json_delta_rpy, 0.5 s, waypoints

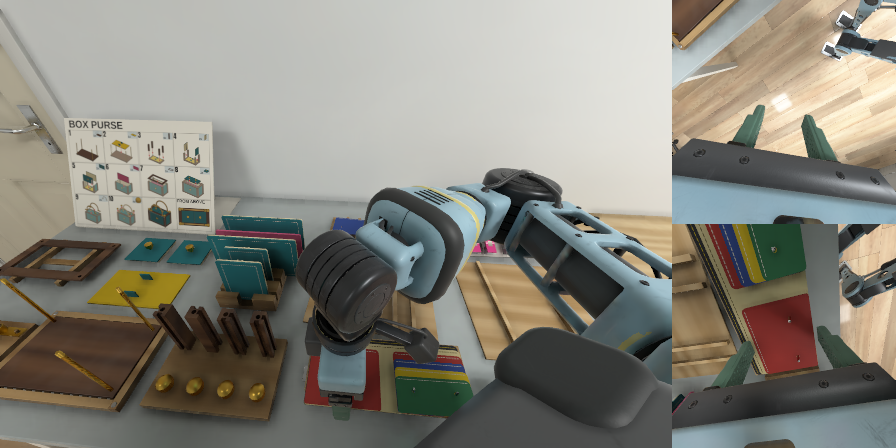R 335 -129 75, 0 -2 -100, -82 57 -1, 87. L 355 359 212, 0 0 -100, -98 -18 0, 52. Base. Camera 207 -43 467, 68 -39 -62, -50 -87 0

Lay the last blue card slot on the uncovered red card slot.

{"right": {"position": {"x": 14.7, "y": -10.0, "z": 18.8}, "rotation": {"roll": 0.4, "pitch": -0.3, "yaw": -0.5}, "grip": 0.70}, "left": {"position": {"x": 0.0, "y": 0.2, "z": -0.2}}, "base": {"forward": -0.1, "left": -0.2, "turn_left": 0.0}}
